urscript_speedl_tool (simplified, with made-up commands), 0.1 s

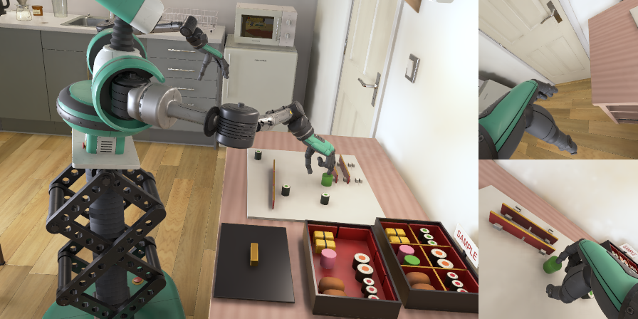R 304 632 1287, 6 100 0, 99 -6 -11, 29, tips 15 17 124, 17 77 126, 6 44 74, -10 41 65, -21 39 59. L -70 478 1763, 0 100 0, -88 0 -48, 96, tips 15 12 123, 21 -106 124, 4 -106 125, -13 -107 122, -28 -104 102. Base. Camera 689, 3 43 90, 100 -7 0

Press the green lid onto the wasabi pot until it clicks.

right: speedl(in_tool([0.001, 0.079, -0.015, 0.09, -0.03, -0.01]), a=5)
right: rq_move(182)
right: set_thumb([0.000, 0.000, 0.000])
right: set_index([0.000, 0.000, 0.000])
right: set_middle([0.000, 0.000, 0.000])
right: set_ring([0.000, 0.000, 0.000])
right: set_little([0.000, 0.000, 0.000])
left: speedl(in_tool([0.000, 0.000, 0.000, 0.00, 0.00, 0.00]), a=5)
left: rq_move(0)
left: set_thumb([0.000, 0.000, 0.000])
left: set_index([0.000, 0.000, 0.000])
left: set_middle([0.000, 0.000, 0.000])
left: set_ring([0.000, 0.000, 0.000])
left: set_little([0.000, 0.000, 0.000])
set_base([0.000, 0.000, 0.00])
